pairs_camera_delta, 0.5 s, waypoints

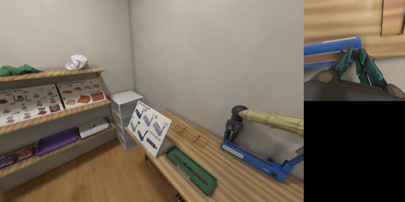R 582 276 762, 4 89 45, -27 -42 86, 22. Camera 687, 0 -90 -43

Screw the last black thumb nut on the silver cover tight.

position x=+0 y=+2 z=+0 rotation rx=+2.1 ry=+53.7 rz=+27.0 grip=-8
